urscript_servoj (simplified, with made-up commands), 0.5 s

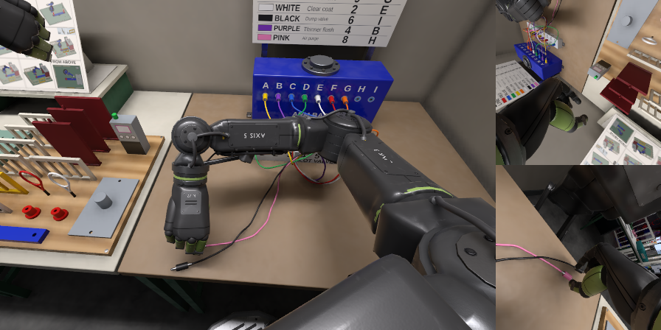R joints 70 28 -76 108 -70 86 91, 313 -20 49, 7 20 -98, -95 30 0, 15, tips 15 26 124, 16 67 125, 6 44 74, -10 40 66, -22 39 60. L joints 129 21 -125 57 -37 61 60, 664 139 333, 81 2 -59, 38 75 54, 14, tips 15 -26 124, 15 -68 126, 6 -43 74, -10 -40 66, -21 -39 60. Torso joints 389. Base. Head -26 49. Camera 94 -34 505, 59 -29 -75, -44 -90 0
right: servoj([1.2206, 0.4948, -1.3230, 1.8808, -1.2141, 1.4984, 1.5862])
right: rq_move(216)
right: set_thumb([0.015, 0.026, 0.124])
right: set_index([0.016, 0.067, 0.125])
right: set_middle([0.006, 0.044, 0.074])
right: set_ring([-0.010, 0.040, 0.066])
right: set_little([-0.022, 0.039, 0.060])
left: servoj([2.2431, 0.3719, -2.1816, 0.9970, -0.6448, 1.0578, 1.0409])
left: rq_move(217)
left: set_thumb([0.015, -0.026, 0.124])
left: set_index([0.015, -0.068, 0.126])
left: set_middle([0.006, -0.043, 0.074])
left: set_ring([-0.010, -0.040, 0.066])
left: set_little([-0.021, -0.039, 0.060])
set_torso([0.389])
set_base([0.000, 0.000, 0.0000])
set_head([-0.4521, 0.8509])

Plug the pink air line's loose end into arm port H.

right: servoj([1.1818, 0.5429, -1.3002, 1.9177, -1.2333, 1.4490, 1.5247])
right: rq_move(217)
right: set_index([0.016, 0.068, 0.125])
right: set_middle([0.006, 0.044, 0.073])
right: set_little([-0.021, 0.039, 0.060])
left: rq_move(218)
left: set_thumb([0.016, -0.025, 0.124])
left: set_index([0.015, -0.068, 0.125])
set_base([0.000, 0.000, 0.0001])
set_head([-0.4500, 0.8510])
